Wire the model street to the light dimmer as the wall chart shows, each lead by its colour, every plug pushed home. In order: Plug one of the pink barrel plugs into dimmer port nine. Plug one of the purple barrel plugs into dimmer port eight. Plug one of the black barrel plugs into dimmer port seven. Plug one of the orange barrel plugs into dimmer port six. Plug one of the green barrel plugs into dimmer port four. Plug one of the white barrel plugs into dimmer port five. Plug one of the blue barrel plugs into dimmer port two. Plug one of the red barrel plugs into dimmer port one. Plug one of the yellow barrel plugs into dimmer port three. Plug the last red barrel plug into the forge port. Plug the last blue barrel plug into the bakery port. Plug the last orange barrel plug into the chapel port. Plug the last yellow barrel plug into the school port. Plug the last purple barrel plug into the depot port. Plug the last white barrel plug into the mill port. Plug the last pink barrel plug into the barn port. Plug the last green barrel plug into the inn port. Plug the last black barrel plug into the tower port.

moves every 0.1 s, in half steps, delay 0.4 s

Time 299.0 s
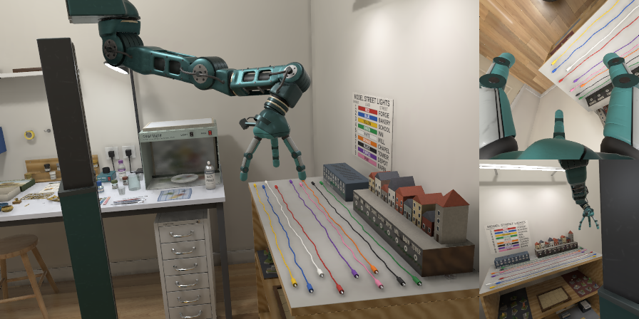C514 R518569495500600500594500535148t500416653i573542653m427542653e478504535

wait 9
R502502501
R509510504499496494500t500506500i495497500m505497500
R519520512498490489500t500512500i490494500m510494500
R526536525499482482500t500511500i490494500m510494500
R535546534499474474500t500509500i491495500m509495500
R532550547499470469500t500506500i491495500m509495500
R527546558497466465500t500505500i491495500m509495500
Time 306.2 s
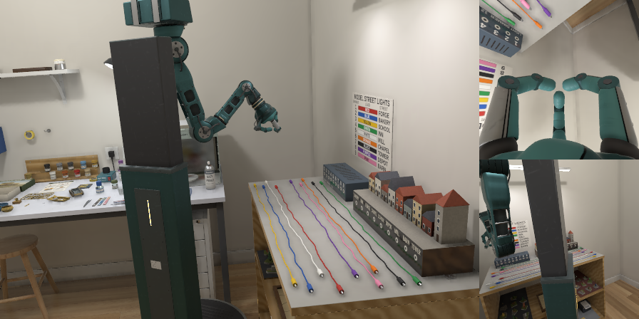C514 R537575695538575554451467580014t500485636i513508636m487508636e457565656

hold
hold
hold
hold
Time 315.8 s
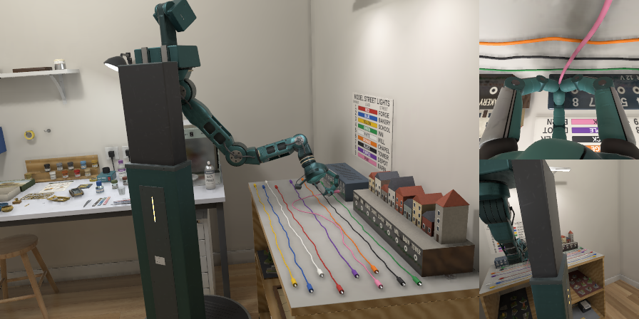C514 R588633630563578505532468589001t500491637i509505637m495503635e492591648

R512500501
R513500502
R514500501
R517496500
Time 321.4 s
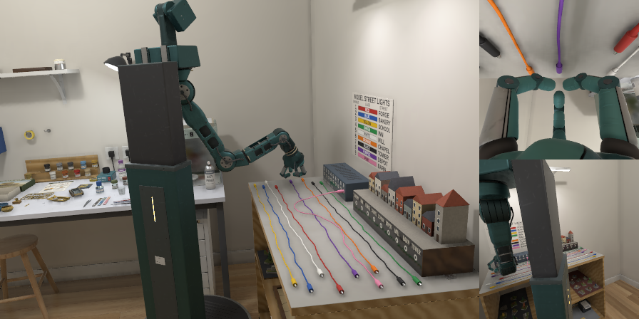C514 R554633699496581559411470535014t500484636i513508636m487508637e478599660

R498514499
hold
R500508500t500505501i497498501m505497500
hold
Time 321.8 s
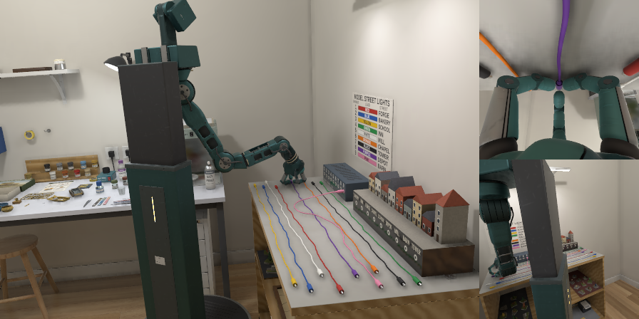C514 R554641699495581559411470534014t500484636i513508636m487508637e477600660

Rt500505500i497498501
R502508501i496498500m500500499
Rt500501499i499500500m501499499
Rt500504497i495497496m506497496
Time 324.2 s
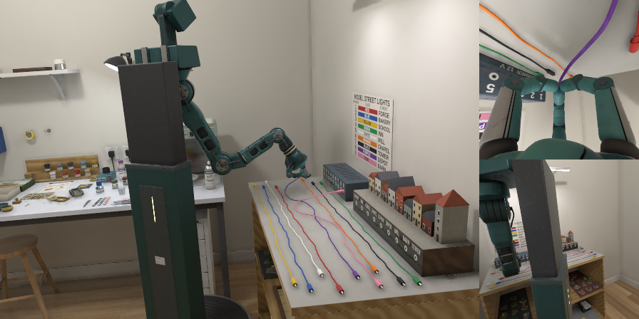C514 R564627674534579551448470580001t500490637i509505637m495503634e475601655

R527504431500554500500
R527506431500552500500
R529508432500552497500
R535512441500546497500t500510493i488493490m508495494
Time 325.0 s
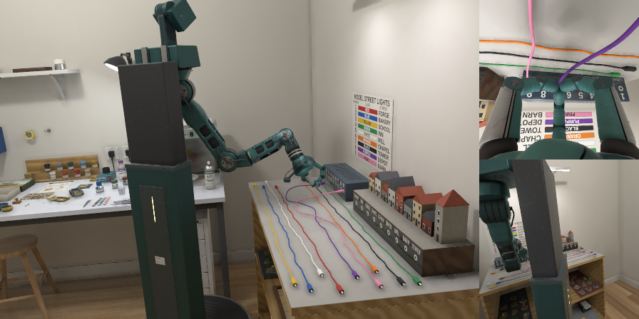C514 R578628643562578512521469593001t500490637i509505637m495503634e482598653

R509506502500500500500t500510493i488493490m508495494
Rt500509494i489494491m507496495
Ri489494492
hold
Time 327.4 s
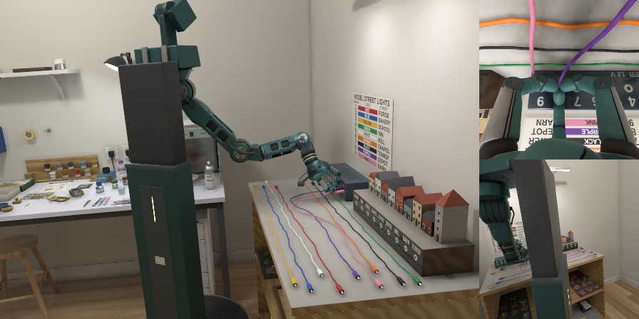C514 R592633639563577505532468589001t500490637i509505638m495503634e495588652

Rt500507494i490494491m505497495
Rt500500497i498499496m498501500
Rt500495499i504502499m492504502
Rt500494499i505503499
Rt500494500i505503500
Ri502501500m496502501
R501500498t500497501m496502501
R501498498
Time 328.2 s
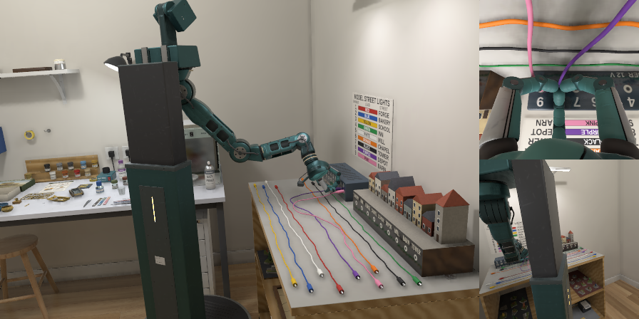C514 R592633639563578505532468589002t500490637i509505637m494503634e495588652

R497486498m496502502
R492472501500498500500
R488466516500486500500
R483466532499470502500t500501500m501500500
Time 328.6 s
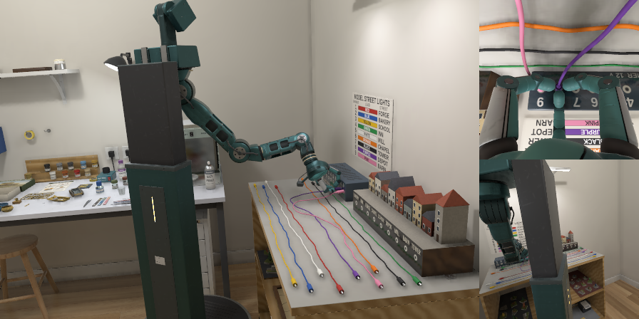C514 R591633639563578505532469589013t500484636i513508636m488507635e495588652

R483478545499458502500t500502500
R486492555499450502500
R488500559499446502500
R488500559499446502500
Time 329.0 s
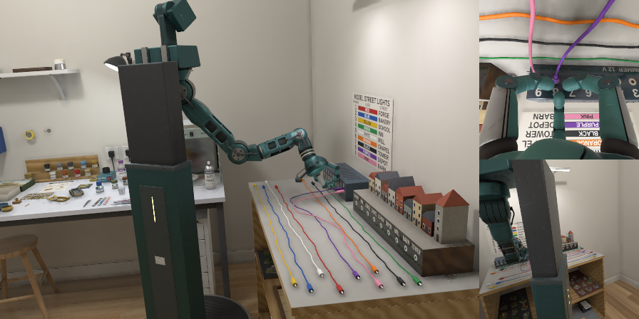C514 R590628640563578507528468591017t500483637i513508636m485509637e493590652

R489500557499446502500
R488500559499446502500
R488500559499446502500
R490500560499446502500
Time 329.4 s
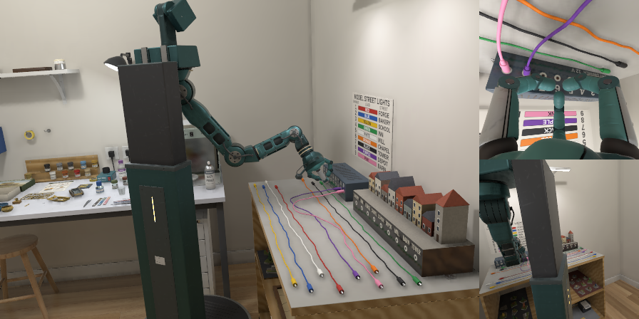C514 R586626652555579527495470595014t500485637i513508636m486508637e490592653

R491502558499446502500
R489504557499446502500
R489504557499448502500
R492502554500452500500
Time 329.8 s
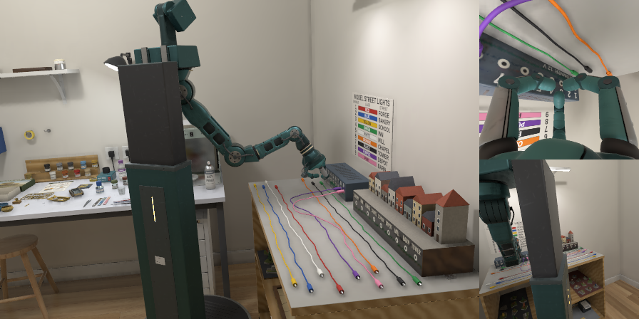C514 R583626665539580546459471586014t500485637i513508636m486508637e490592653

R492502544500462500500
R494500531500472500500
R495500516500484500500
R499498504500496500500
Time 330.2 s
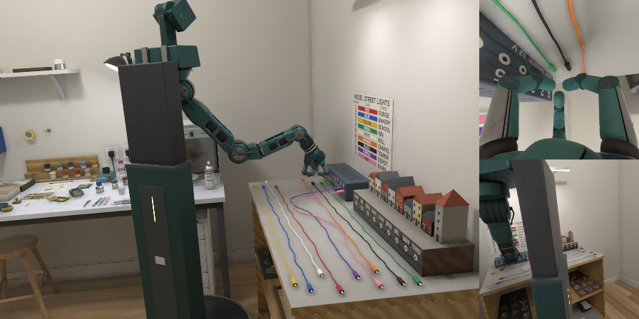C514 R580626680514581557425471560014t500485637i513508636m486508637e494590655

hold
R500500500
R500502500
R499512502
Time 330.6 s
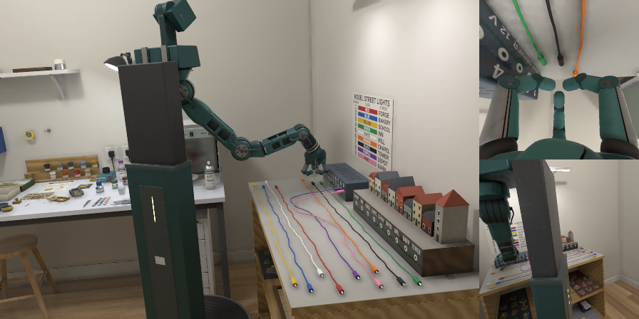C514 R578627685504581559416471546014t500485637i513508636m486508637e497587656

R499526504
R500540507500498500500
R500550507
R501548506
R500538503
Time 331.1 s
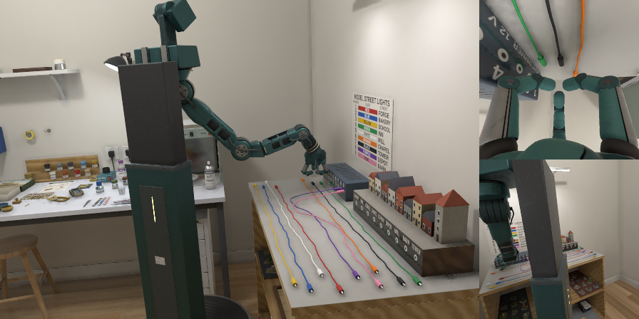C514 R579627685504581559416471546014t500485637i513508636m486508637e496587656

R500528500
R500522500
R500514500
hold
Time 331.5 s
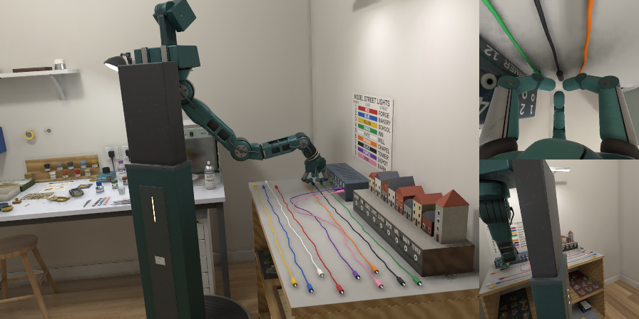C514 R578637687503581559416470545014t500485637i513508636m486508637e496587657

hold
R502508501i501501501
Rt500505500i497498501m505497500
hold
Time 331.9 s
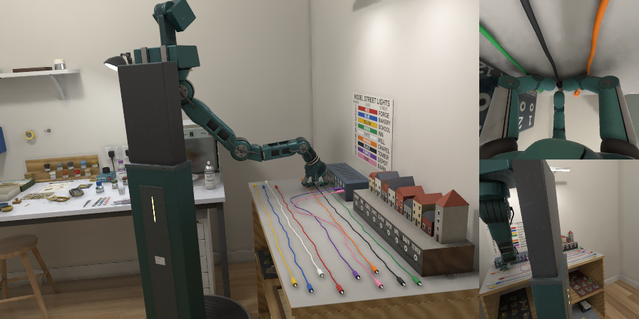C514 R578641687504581559416471545014t500485637i513507636m486508637e496587657

Rt500505500
Rt500505500i496498500m501500500
Rt500502498i497498498m504498498
Rt500504497i494497496m506496496
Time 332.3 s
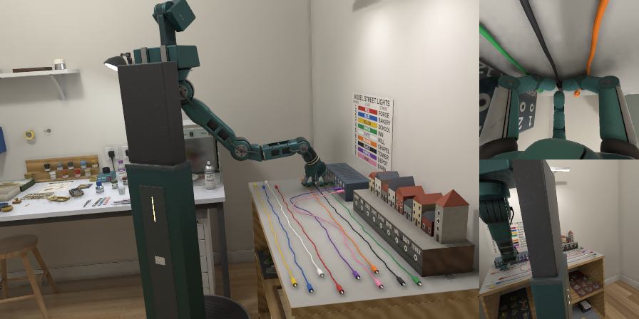C514 R579641687503581558416471546013t500486637i513507636m487508637e496587657

Rt500505496i493496495m507496496
Rm507496496
Rt500506496i492495495m506496497
Rt500506495i492495494m505497497
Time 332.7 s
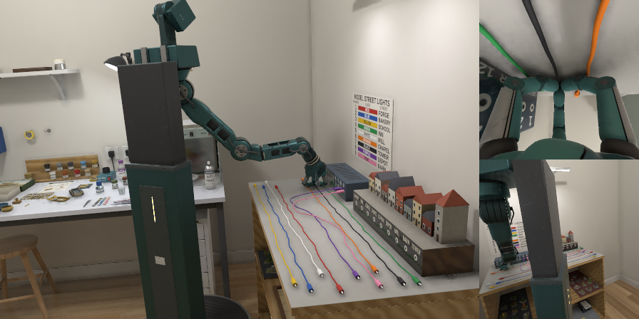C514 R579641687504581558416471546006t500490638i511506637m490506637e496587657

Ri491495493m506497496
R499498502
R499484502t500508494i490494492m507496495
R501460496500506500500i489494492
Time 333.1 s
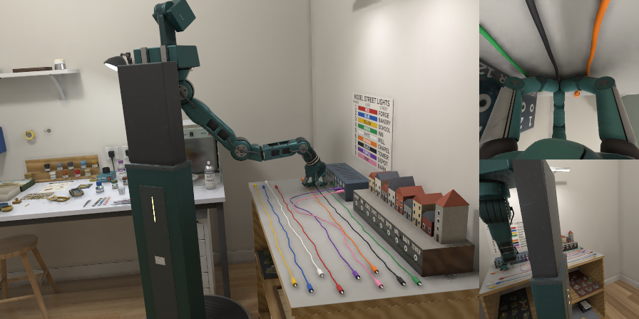C514 R579641687503581558416471546002t500490637i510506637m494503634e496587657

R499436484501516498500i490494493m506496496
R497438470501530498500
R495460456503542500500i490494492m507496495
R497478450503550500500t500509494i488493491m508495494
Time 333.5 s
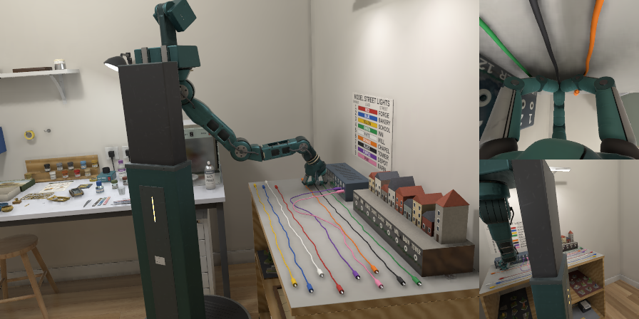C514 R578640687503581558416471546001t500490637i510506636m495503634e496588657

R497488448501554498500t500510493i487492490m509495493
R497492448501556498500t500511492i486492489m510494492
R497494448503554500500
R499496449501554498500
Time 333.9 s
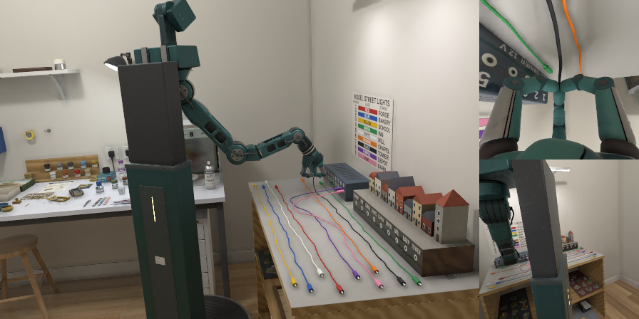C514 R578628679519580556430471565001t500490637i509505637m495503634e492591656

R499500449501554498500
R499502452501554498500
R497504450501554498500
R499506452501554498500
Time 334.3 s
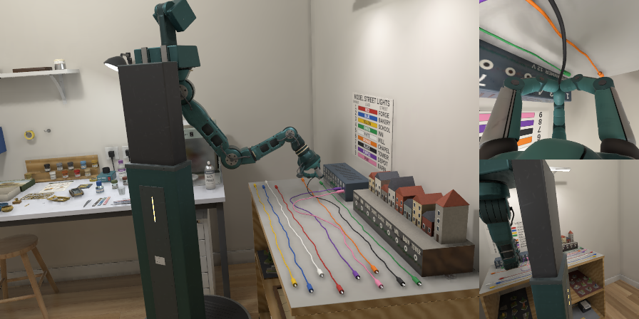C514 R579626668541579545462470588001t500490637i509505637m495503634e486595655

R500508450500554500500
R510512457500548500500
R524520468501538498500
R533524480501524498500t500510493i488493490m509495494
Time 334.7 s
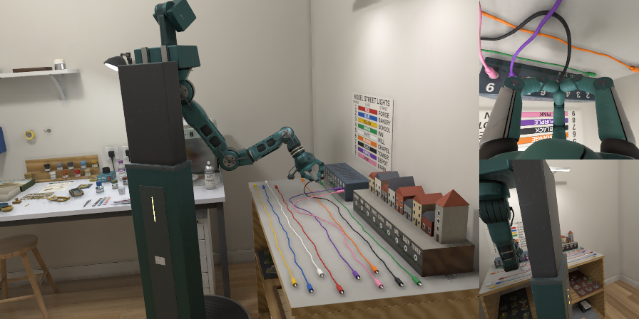C514 R579627657556578528495470595001t500490637i509505637m495503634e483597655

R533522493500510500500t500509494i489494491m507496495
R523514500t500510493i488493490m509495493
R509506502t500511492i487492489m510494492
R502500501500500500500t500510493i488493490m509495493
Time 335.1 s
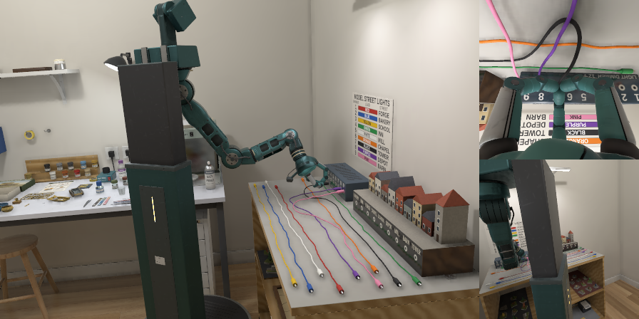C514 R582630647563577506530468590001t500490637i509505637m495503634e486595656

Rt500509494i490494492m507496495
hold
hold
R507502500
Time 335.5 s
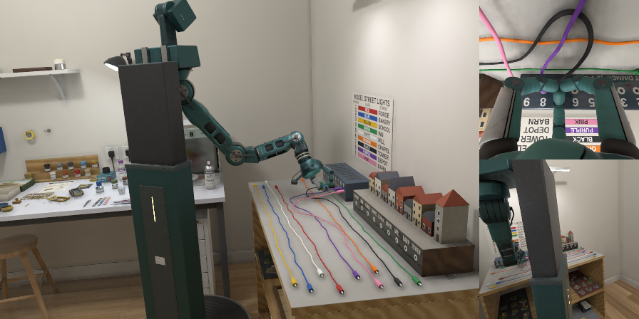C514 R586633647563578505532469589001t500490637i509505637m495503635e490592656

R512502501
R514500501
R516498502
R517498500
R519498502i489494491m508496494
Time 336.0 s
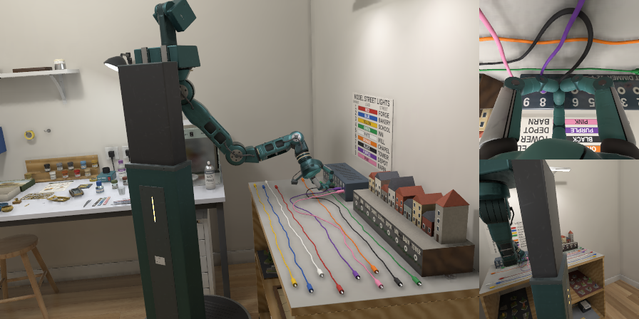C514 R587633647563578505532469589001t500490637i509505638m495503635e491591656

R526496502t500510493i488493490m509495494
R530494503t500511492i486492488m510494492
R529494502
R520498503
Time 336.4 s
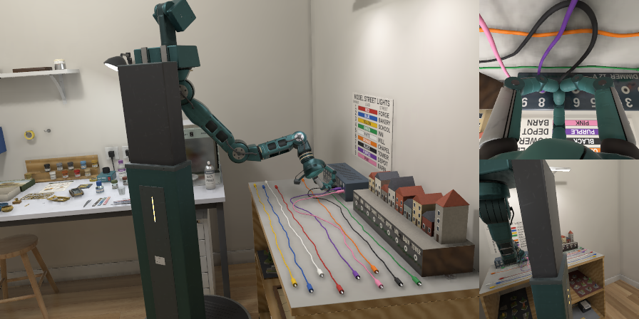C514 R589633647563578505532469589001t500490637i509505638m495503635e494589656

R510498503
R502500501
R497502500
R494502501
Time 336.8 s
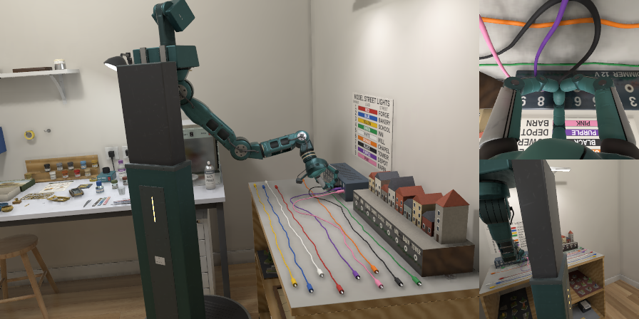C514 R592633647562578504533469589001t500490637i509505638m495503634e497587656

R494502501
Rt500509494i489494491m507496495
R496502499t500510493i488493490m508495494
Rt500511492i487493489m510494492
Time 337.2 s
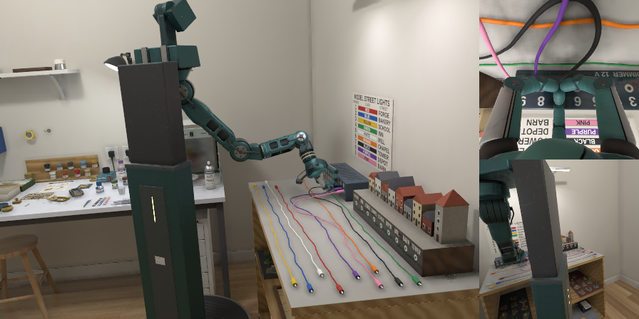C514 R591633647563578504532469589001t500490637i509505638m495503634e495588656

Rt500512491i486492487m511494491
hold
Ri486492487
Rt500508493i490494491m506496494
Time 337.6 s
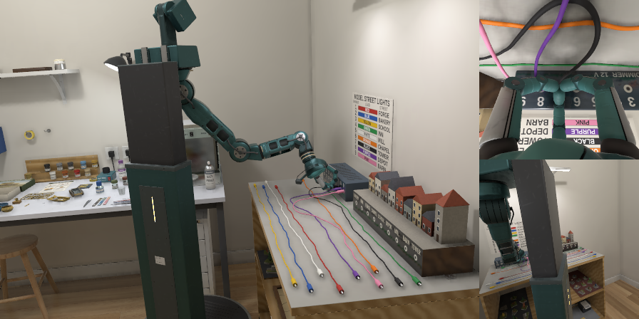C514 R591633647563577505532469589001t500490638i509505638m495503635e495589656

Rt500500497i498499496m498501499
Rt500495499i504502498m493504501
Rt500494499i505503499m492505502
Rt500494500
Rt500495501
hold
R500498500i499500500
R496484499t500498501m498501501
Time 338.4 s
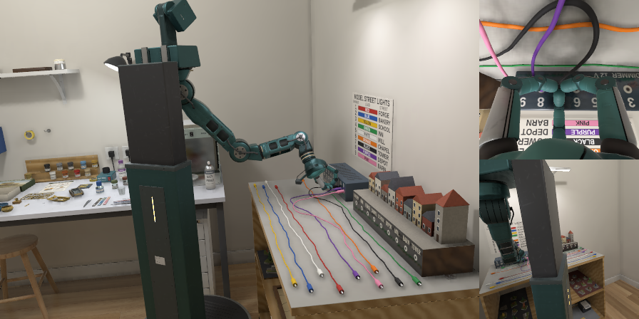C514 R591633647563578505532469589008t500487636i511507636m490506635e495589656

R492470501500498500500
R484466518500484500500t500500501
R475468539499468502500t500502500
R473480555499454502500m501500500
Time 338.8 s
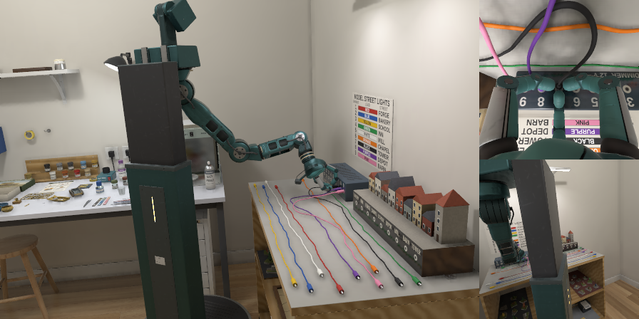C514 R590633647563578505532469589014t500484636i514508636m487507636e494589656

R476492565499446502500
R478500566499444502500
R479500567499444502500
R478500569499444502500
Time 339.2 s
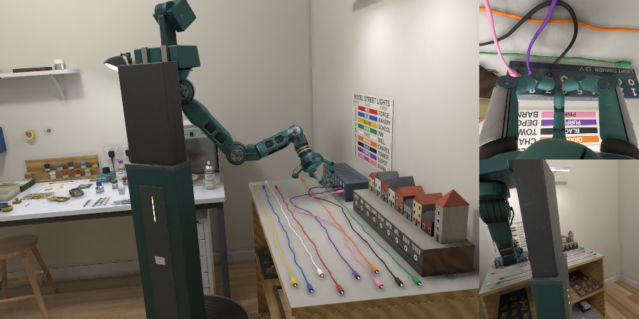C514 R586626653561578514517469594015t500483637i513507636m486508637e491591656

R477500568499444502500
R477500568499444502500
R478502569499442502500
R478502569499442502500
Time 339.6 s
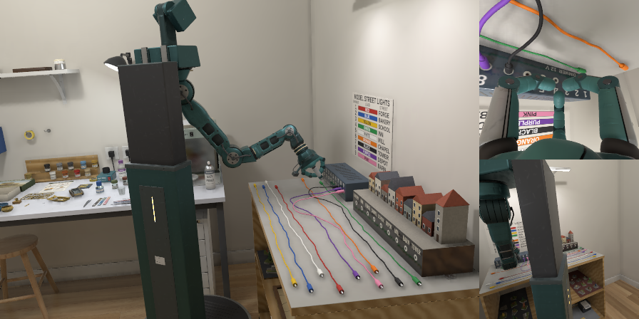C514 R582626666551579534483470594014t500484637i513507636m487508636e487595657

R478502569499444502500
R479502567500446500500
R480502563502450501500
R483502552499458502500
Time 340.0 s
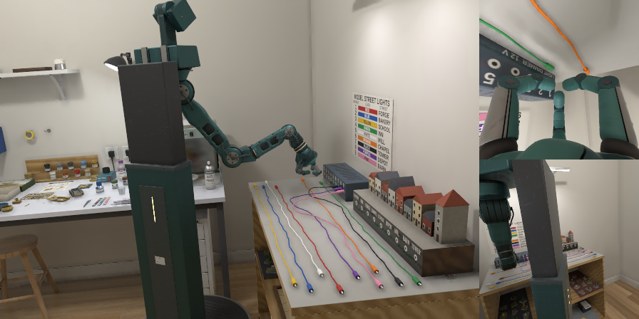C514 R576626682531580551446471579014t500484637i513507636m487508636e486595659

R488500539499470502500
R494500521500484500500
R498500506
hold
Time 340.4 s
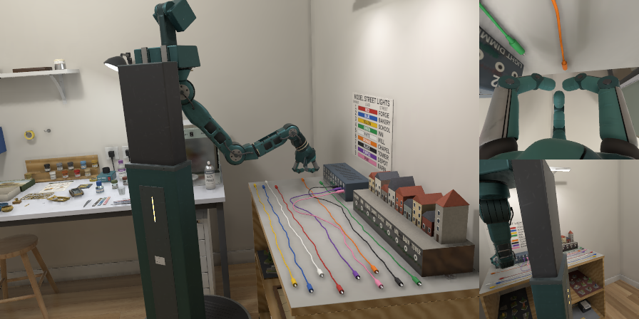C514 R570626698506581559417471548014t500484637i513507636m487508636e489593661

hold
R500512500
R500526503
R500540507500498500500
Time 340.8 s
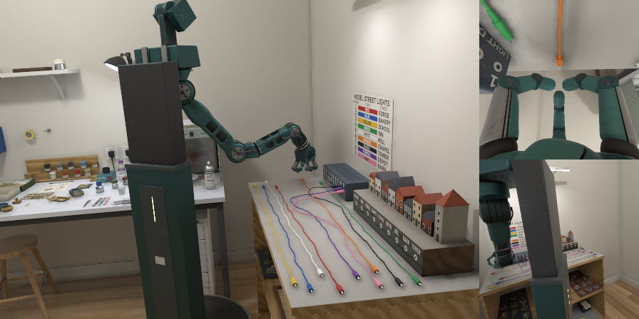C514 R569627702499581559413471539014t500484637i513507636m487508636e491591663

R498548509
R498548506
R500540503
R500530500
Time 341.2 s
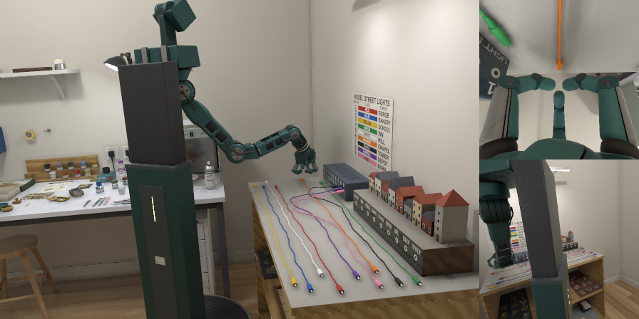C514 R569630702499581559413471539014t500484637i513507636m487508636e490591663

R500522500
R500514500
hold
R500508500t500505500i497498501m504497500
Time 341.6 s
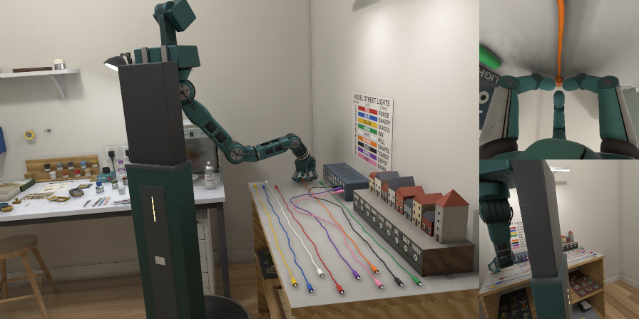C514 R569640703499581559412471538014t500484637i513507636m487508636e489592663

hold
Rt500505500i497498501m504497500
Rt500505500i496498501m501500500
Rt500501499i499500499m501499499
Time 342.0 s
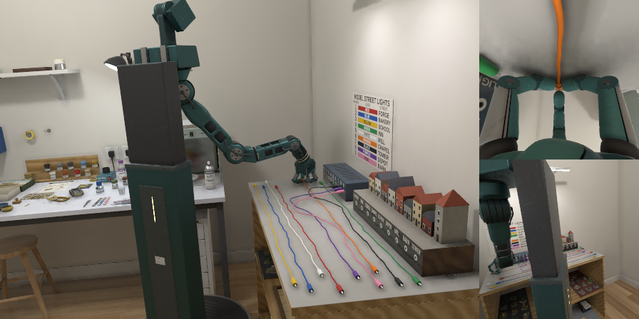C514 R568641703499581559412471538013t500484637i512507636m487508637e489592663

Rt500503496i495497495m505497496
Rt500503496m506497496
Rt500504496i494497495
Rt500505496i493496495
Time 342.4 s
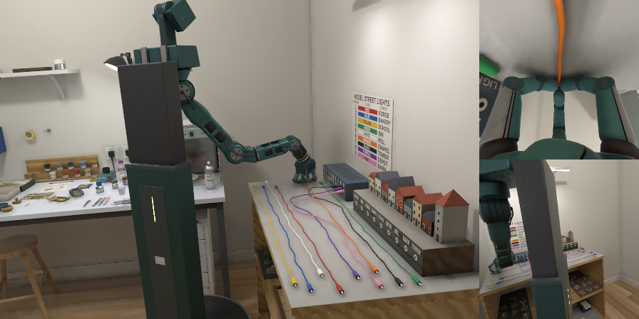C514 R569641703499581559412471538006t500489638i510506638m490506637e489592663

Rt500506496i493496494
Ri493496495m504498498
R500496500t500506496i492495494m505497497
R500480500
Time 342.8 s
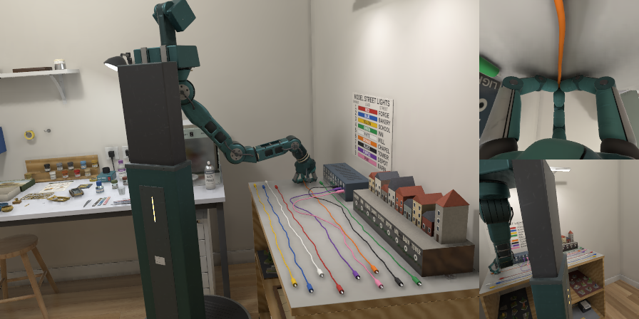C514 R569641703499581559412471538003t500489636i509505636m493504634e489592663

R502456494500506500500t500508495i490494493m506497496
R503436480501518498500t500507496i491495494m505497497
R503440462503532500500i491495493
R506462449503546500500t500508495i489494492m507496496
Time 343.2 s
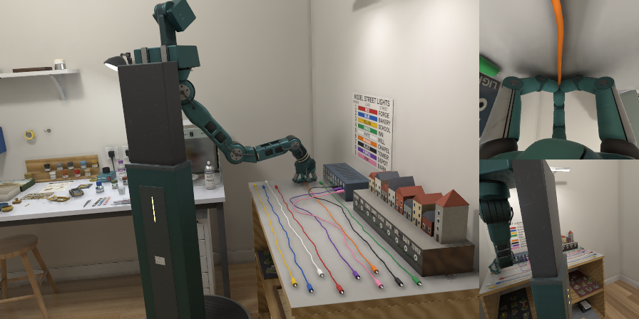C514 R568641703499581558412471538002t500490636i509505636m494503633e489592663

R509480442503554500500t500509493i488493490m508495494
R510488437501556498500t500510492i487492489m509495493
R510492437500558500500
R509494439501558498500
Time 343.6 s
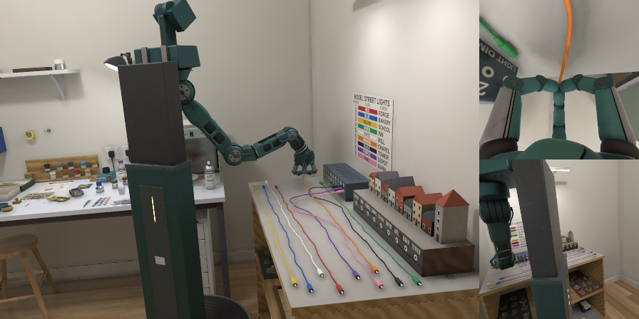C514 R570629697510580559420471553001t500490637i509505637m495503634e488593662

R509496442501556498500
R509498442501556498500
R510502440501556498500
R510506440500556500500
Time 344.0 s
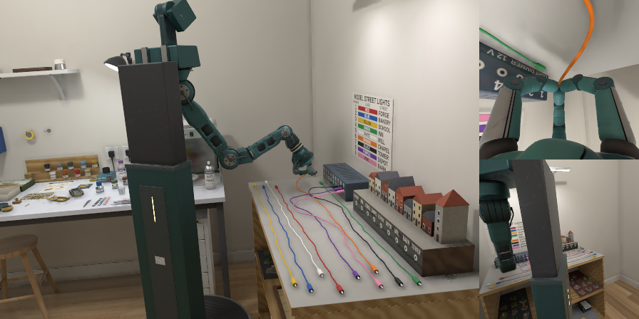C514 R572627685531580552445471578001t500490637i509505637m495503634e483597660

R512508441502556501500
R512506441501558498500
R518512446501552498500
R531518459501542498500
